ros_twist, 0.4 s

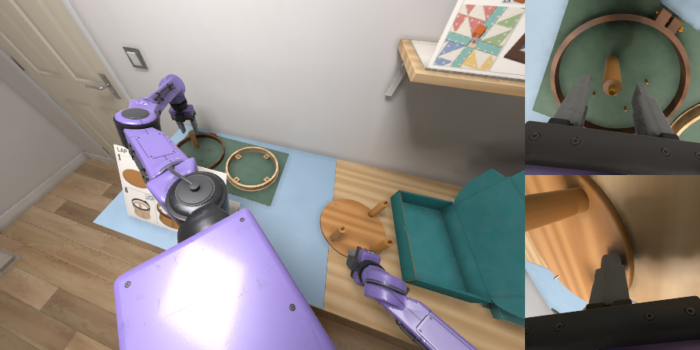R 434 17 877, 44 38 -81, -61 -54 -58, 0. L 146 833 974, 0 0 -100, 85 -53 0, 52. Base. Head 58 54. Camera 88 63 1533, 31 50 -80, 85 -52 0

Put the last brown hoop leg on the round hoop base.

right_twist: {linear: {x: 0.000, y: 0.000, z: 0.000}, angular: {x: 0.00, y: 0.00, z: 0.00}}
right_gripper: {position: 0.000}
left_twist: {linear: {x: 0.002, y: 0.000, z: -0.076}, angular: {x: 0.00, y: 0.00, z: 0.00}}
left_gripper: {position: 0.052}
cmd_vel: {linear: {x: 0.000, y: 0.000}, angular: {z: 0.000}}
head: {pan: 0.00, tilt: 0.00}
